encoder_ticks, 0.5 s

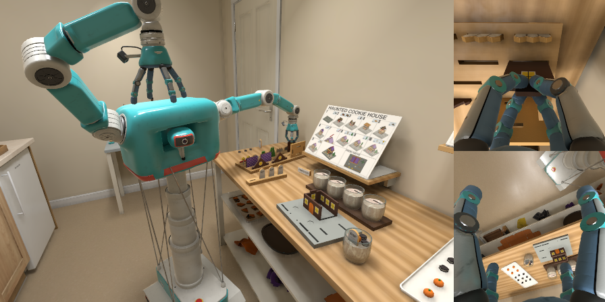R joints 131 62 -82 88 -48 110 151, 372 -195 531, 0 0 -100, 0 100 0, 126, tips 0 -73 123, 72 0 123, 0 72 123, -72 0 123. L joints 22 100 -106 38 -4 62 41, 73 862 95, 0 0 -100, -58 81 0, 8, tips 0 10 124, 11 0 123, 0 -12 124, -13 0 124. Torso joints 469. Base. Camera 992 -479 598, -73 60 -33, 65 76 -5
3536,2751,1118,3050,1503,3300,3765,126,0,-73,123,72,0,123,0,72,123,-72,0,123,2296,3189,838,2485,2001,2756,2517,8,0,10,124,11,0,123,0,-12,124,-13,0,124,469,0,0,2048

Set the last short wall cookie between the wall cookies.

3536,2751,1118,3051,1503,3300,3765,126,0,-73,123,72,0,123,0,72,123,-72,0,123,2375,3318,894,2530,1858,2848,2570,0,0,3,121,6,0,120,0,-3,120,-4,0,120,469,0,0,2048
